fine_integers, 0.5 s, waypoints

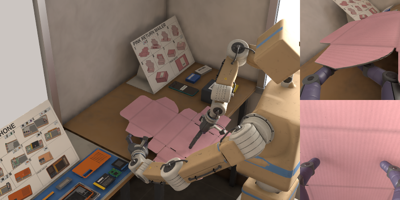R 375 -26 832, 37 1 -93, -3 100 -1, 109, tips 0 -63 147, 0 63 146. L 604 128 838, 63 -77 -12, -74 -54 -40, 20, tips 0 19 146, 0 -18 147. Base. Camera -374 1376 2135, 48 -67 -57, -81 -59 0
37462,-2604,83224,-443,27652,-5,10939,0,-6299,14651,0,6301,14614,60386,12838,83799,17030,-12914,18471,2048,0,1873,14580,0,-1835,14668,0,0,0

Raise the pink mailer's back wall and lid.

38766,-2420,80956,-444,27356,4,10970,0,-6319,14644,0,6309,14605,59823,12276,85314,16011,-14056,18903,2163,0,1841,14668,0,-1905,14758,1,-3,-2
